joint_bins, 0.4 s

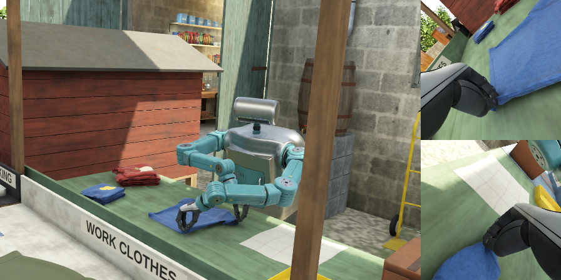R joints 99 -5 -88 86 84 -60 -1, 419 177 32, 0 -9 -100, -3 100 -9, 0, tips 16 47 121, 19 55 125, 4 53 124. L joints 90 29 -72 64 105 -62 -50, 655 116 23, 3 -12 -99, -28 95 -12, 0, tips 15 -48 121, 21 -57 125, 4 -54 124. Torso joints 167. Base. Camera 1714 1291 718, -69 -70 -20, -72 69 6

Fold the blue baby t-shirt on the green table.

127 126 127 126 128 127 128 0 128 128 128 128 128 128 128 128 128 126 129 129 128 129 129 126 0 128 128 128 128 128 128 128 128 128 128 128 128 128
